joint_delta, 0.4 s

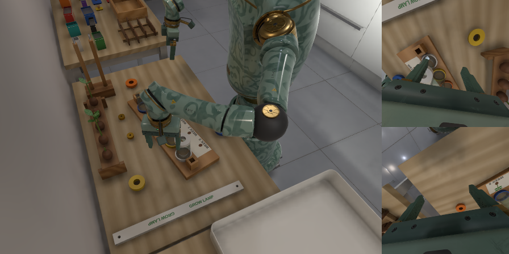R joints 104 42 -105 129 104 -92 112, 402 -143 141, 14 2 -99, -8 100 1, 110. L joints 76 72 -70 105 117 -108 -36, 456 403 139, -1 0 -100, 98 -21 0, 80. Torso joints 279. Base. Camera 422 918 821, -7 -65 -76, -99 12 -1

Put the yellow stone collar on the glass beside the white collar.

R500500500500500500499500 L483371521223435531328500 B500500500
